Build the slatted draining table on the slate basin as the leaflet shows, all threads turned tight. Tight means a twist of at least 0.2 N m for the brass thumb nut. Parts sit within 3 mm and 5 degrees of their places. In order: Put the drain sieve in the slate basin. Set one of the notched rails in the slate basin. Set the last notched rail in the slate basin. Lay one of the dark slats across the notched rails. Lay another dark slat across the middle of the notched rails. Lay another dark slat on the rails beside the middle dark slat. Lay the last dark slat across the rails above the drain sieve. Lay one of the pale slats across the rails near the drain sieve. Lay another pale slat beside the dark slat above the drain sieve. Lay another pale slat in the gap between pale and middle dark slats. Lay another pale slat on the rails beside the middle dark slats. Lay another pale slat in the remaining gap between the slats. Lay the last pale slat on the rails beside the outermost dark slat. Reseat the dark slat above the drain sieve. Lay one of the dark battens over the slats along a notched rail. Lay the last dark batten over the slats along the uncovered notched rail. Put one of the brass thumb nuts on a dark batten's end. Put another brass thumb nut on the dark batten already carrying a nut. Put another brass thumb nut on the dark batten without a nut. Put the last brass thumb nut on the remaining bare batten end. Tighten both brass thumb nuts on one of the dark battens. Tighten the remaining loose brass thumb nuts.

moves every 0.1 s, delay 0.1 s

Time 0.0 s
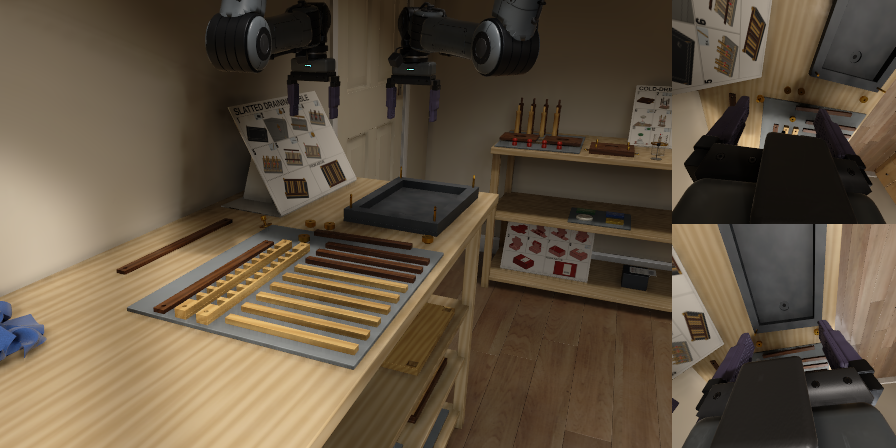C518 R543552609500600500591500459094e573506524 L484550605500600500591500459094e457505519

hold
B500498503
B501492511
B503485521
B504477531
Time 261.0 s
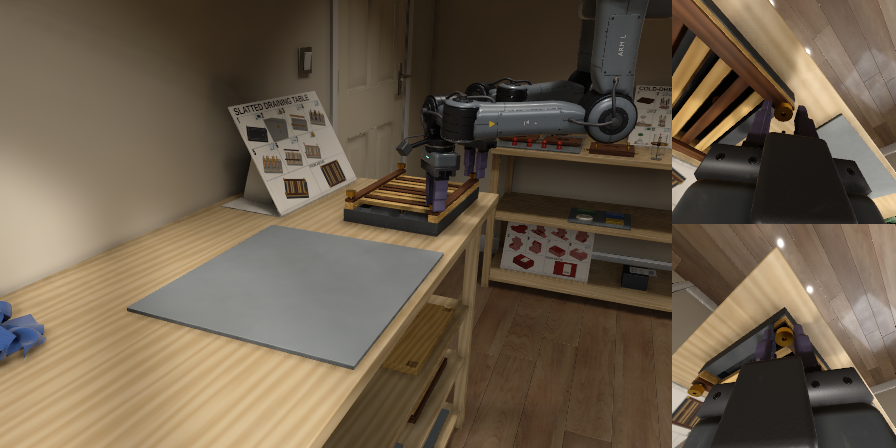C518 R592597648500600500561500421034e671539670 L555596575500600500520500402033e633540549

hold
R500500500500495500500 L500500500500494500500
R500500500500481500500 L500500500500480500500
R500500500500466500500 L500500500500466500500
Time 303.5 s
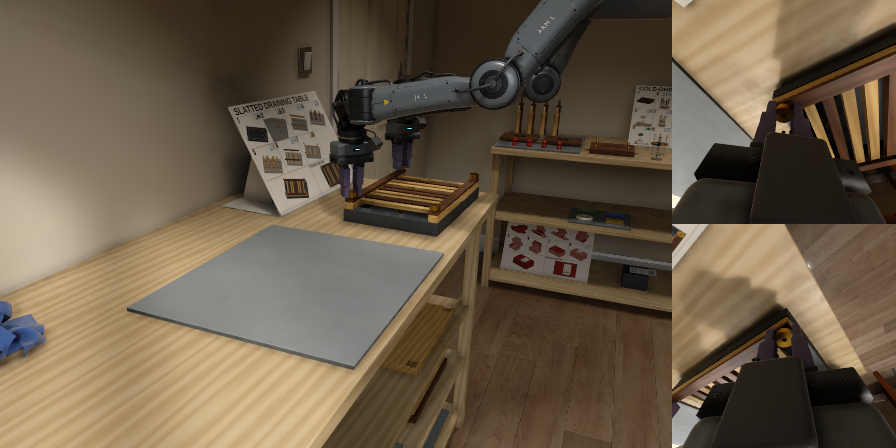C518 R544597672500600500584500554023e633535660 L507597599500600500594500535023e579526554

R501499499499553500500 L500499500500553500500
R501499499500553500500 L500499500500553500500
R500499499500554500500e484492491 L500499500500553500500
R500499499499554500500 L500499500500553500500
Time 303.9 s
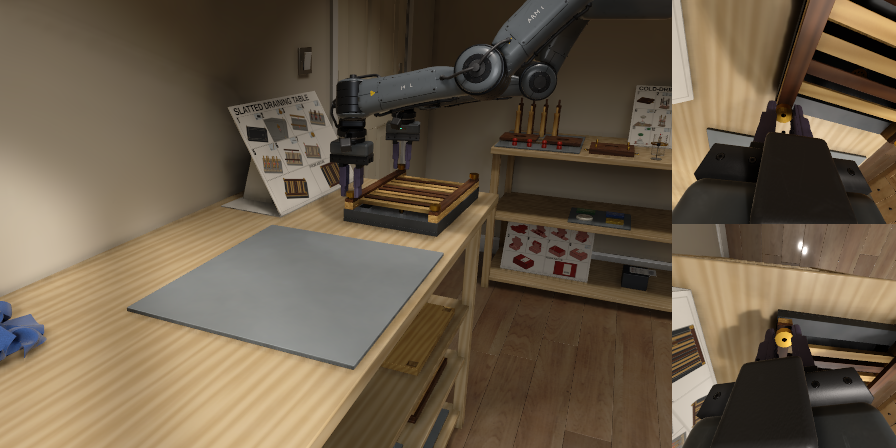C518 R545597672500600500597500476023e630533658 L507597599500600500590500456023e571520552

R500499499499553500500 L500499500500552500500
R500499499499549500500 L500499500500548500500
R500499499499542500500e491495494 L500499500500541500500
R500499499500527500500 L500499500500526500500
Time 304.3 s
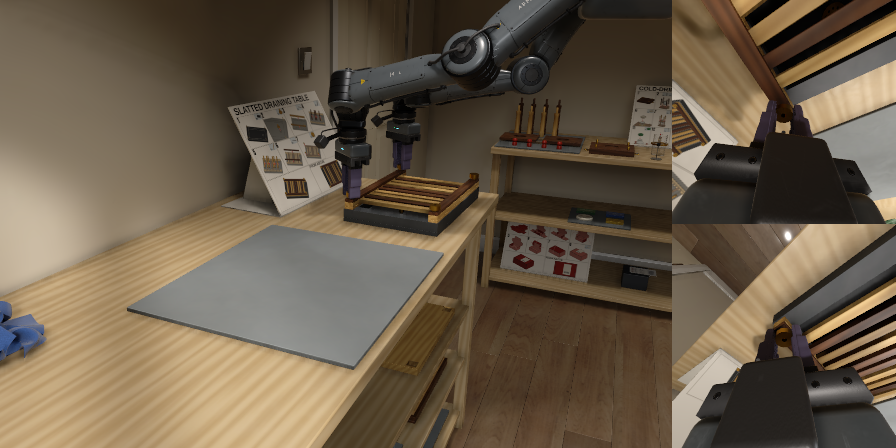C518 R545597672500600500553500415023e623529653 L508597599500600500534500406023e564514550

L500499500500510500500
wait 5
L500498500
hold
hold
R500499500500500500510 L500498500500500500510
hold
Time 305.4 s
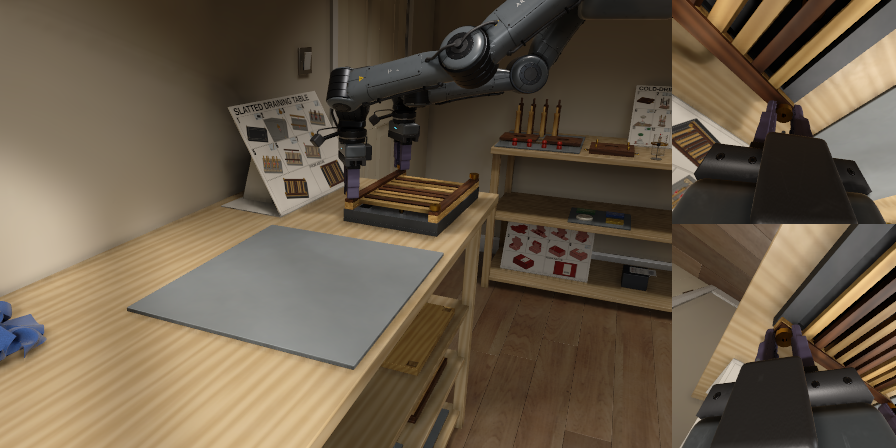C518 R545597672500600500539500408023e622529652 L508597599500600500519500402023e563513549

hold
hold
hold
hold
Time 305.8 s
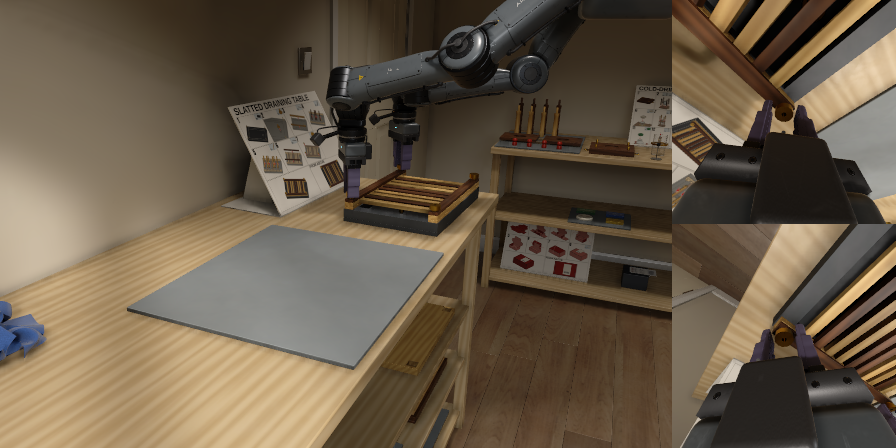C518 R545597672500600500539500408033e622529652 L507596599500600500519500402033e563512549

R500500500500494500500 L500501499500494500500
R499500500500480500500 L500501500500481500500
R500500500500467500500 L500500500500467500500
R501500500500456500500 L501500501500455500500
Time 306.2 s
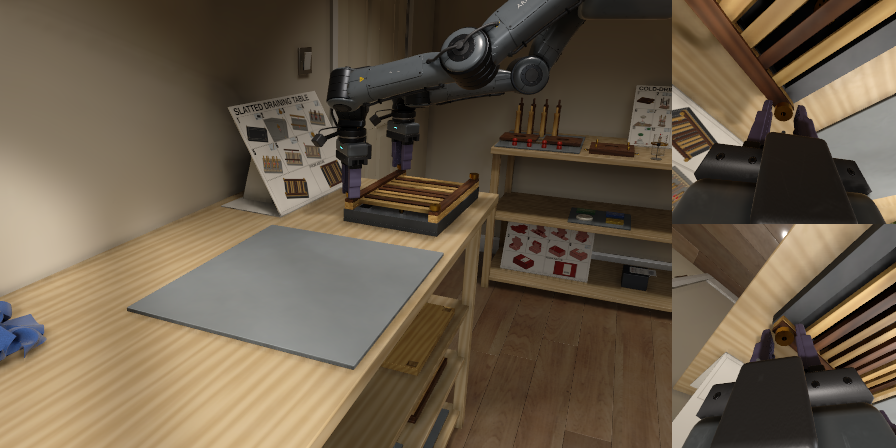C518 R544597672500600500557500418033e623529653 L507596599500600500538500408033e563513550

R501500500499449500500 L501501500500449500500e515514504
R500500500499447500500 L500500500499447500500
R500500500500447500500 L500500500499447500500
R499500500500447501500 L499500500500447501500
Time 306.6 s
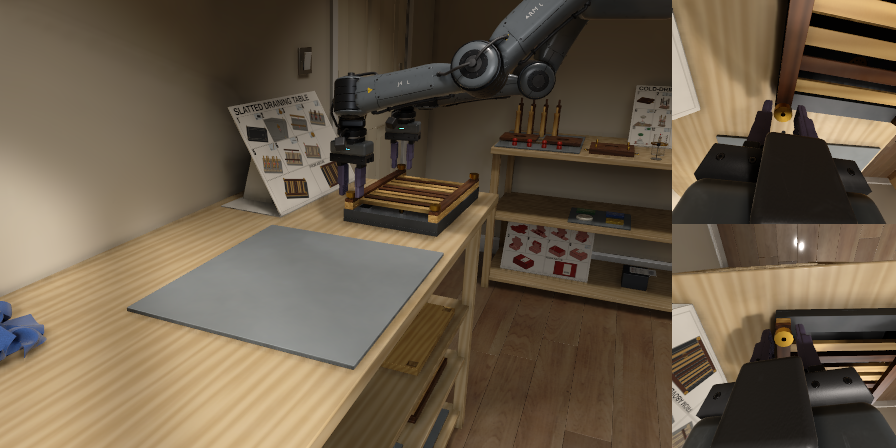C518 R545597672500600500598500481033e628532657 L507596599500600500592500461033e569518551

R500500500499447500500 L501501500500447501500
R501500500499447500500 L501501500500447500500
R500500501500447501500 L500500500500447500500
R500500500500448501500 L500500500500447500500
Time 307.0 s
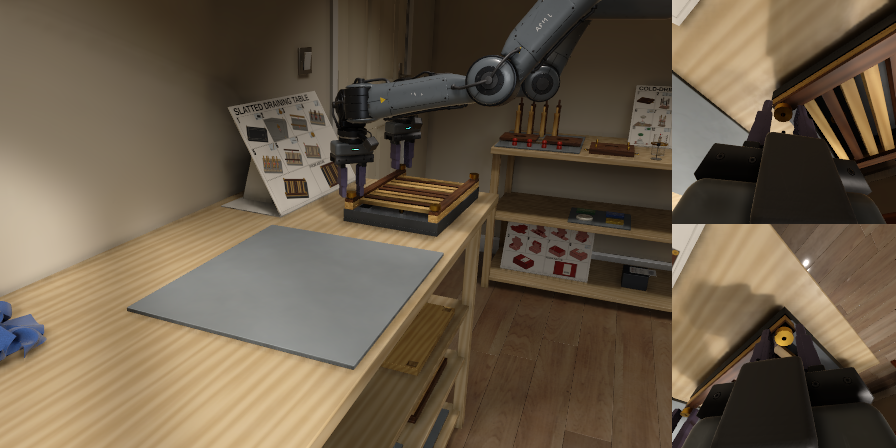C518 R545597672500600500581500559033e632534660 L507597599500600500591500541033e577524554

R500500500500448500500 L500500500500447500500
R499500500500447500500 L499500500499448501500
R500500500499447500500 L499500500499448501500
R500500500499447500500 L500500500500447500500
